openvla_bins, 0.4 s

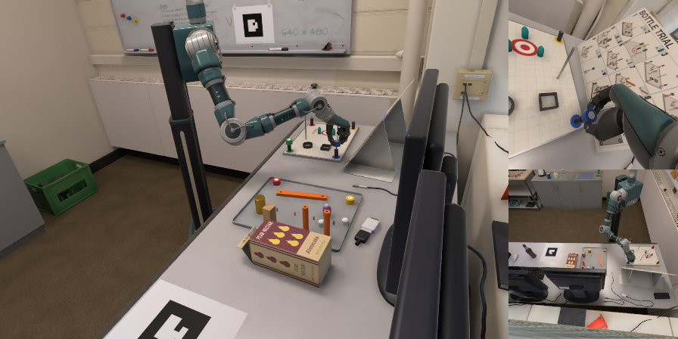R 338 -115 1353, 10 87 48, 93 -26 26, 22, tips 15 28 124, 24 66 125, 6 65 124, -10 43 56, -22 42 51. Base. Camera 1420, -10 -87 -49

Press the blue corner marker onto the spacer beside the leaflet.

127 131 130 136 127 128 19 128 128 128 128 128 128 128 128 128 128 128 128 128 128 128 128 128 128
